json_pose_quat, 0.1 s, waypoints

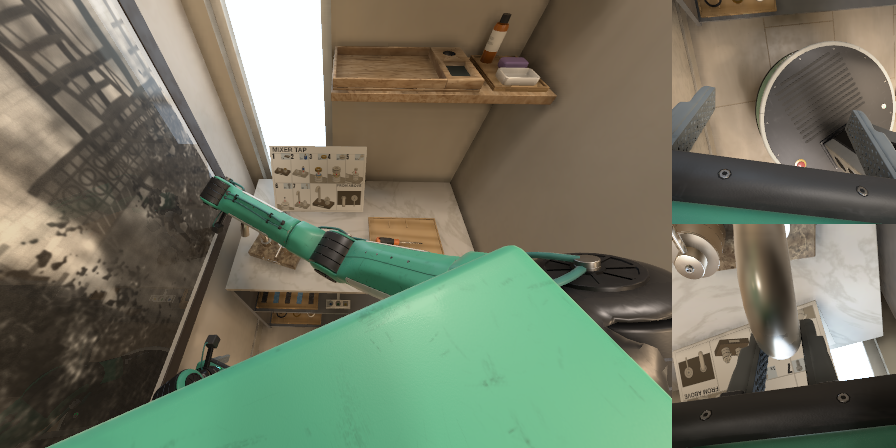R 711 43 958, 30 -26 -92, 63 78 -2, 27. L 279 201 829, 18 -35 -92, -66 -74 15, 110. Base. Head -23 54. Camera 121 -26 1622, 53 -23 -81, -39 -92 0
{"right": {"position": [0.711, 0.043, 0.958], "rotation": [0.189, 0.323, 0.924, -0.077], "gripper": 0.027}, "left": {"position": [0.279, 0.201, 0.829], "rotation": [0.136, 0.919, -0.337, 0.149], "gripper": 0.110}, "base": [0.000, 0.000, 0.000], "head": [-0.396, 0.950]}

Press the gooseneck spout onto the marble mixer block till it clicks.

{"right": {"position": [0.711, 0.046, 0.959], "rotation": [0.187, 0.331, 0.922, -0.070], "gripper": 0.015}, "left": {"position": [0.279, 0.200, 0.829], "rotation": [0.135, 0.920, -0.338, 0.149]}, "head": [-0.394, 0.949]}
